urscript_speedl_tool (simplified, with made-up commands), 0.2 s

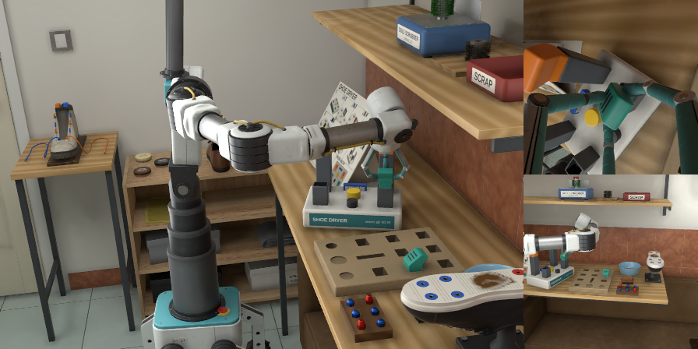R 308 723 1728, 11 83 54, -15 55 -82, 31, tips 0 -13 196, 24 10 199, -24 10 199. Base. Camera 888, -2 38 92, 100 5 0

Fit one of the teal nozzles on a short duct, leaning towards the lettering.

speedl(in_tool([0.000, 0.013, 0.020, 0.00, 0.00, 0.00]), a=5)
rq_move(231)
set_thumb([0.000, 0.000, 0.000])
set_index([0.000, 0.000, 0.000])
set_middle([0.006, 0.002, 0.000])
set_base([0.000, 0.000, 0.00])
